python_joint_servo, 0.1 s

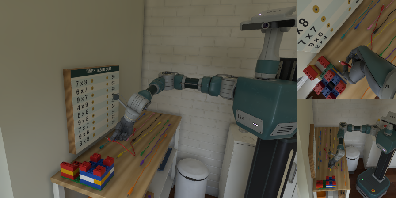R joints 91 45 -102 96 -117 75 -4, 642 -178 111, 60 38 -71, -14 -82 -56, 0, tips 18 36 106, 19 56 108, 6 44 66, -10 42 58, -22 41 52. Torso joints 586. Base. Camera 667 543 511, -24 -93 -26, -97 24 5
arm.servo_j([1.581, 0.780, -1.773, 1.679, -2.045, 1.303, -0.063])
arm.gripper.move(0.000)
arm.move_thumb(0.018, 0.036, 0.106)
arm.move_index(0.019, 0.056, 0.108)
arm.move_middle(0.006, 0.044, 0.066)
arm.move_ring(-0.010, 0.042, 0.058)
arm.move_little(-0.022, 0.041, 0.052)
torso.move(0.586)
base.move(0.000, 0.000, 0.000)

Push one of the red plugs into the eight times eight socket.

arm.servo_j([1.533, 0.859, -1.744, 1.612, -2.023, 1.231, -0.032])
arm.move_thumb(0.019, 0.039, 0.105)
arm.move_index(0.019, 0.054, 0.107)
arm.move_middle(0.006, 0.044, 0.065)
arm.move_little(-0.021, 0.041, 0.052)
